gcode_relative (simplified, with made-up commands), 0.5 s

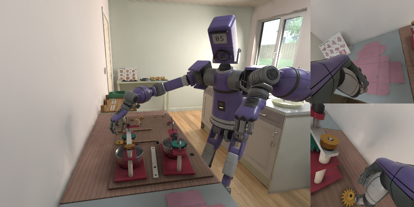R 646 -320 94, 0 0 -100, 100 -5 0, 27, tips 15 26 124, 23 67 126, 6 68 125, -10 40 66. L 521 331 274, 0 0 -100, -100 -8 0, 0, tips 14 -41 124, 24 -50 125, 6 -50 125, -10 -41 61. Base. Camera 1086 544 542, -62 -73 -28, -76 65 0

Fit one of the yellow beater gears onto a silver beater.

T1 G91 G1 X0.1 Y0.3 Z-22.0
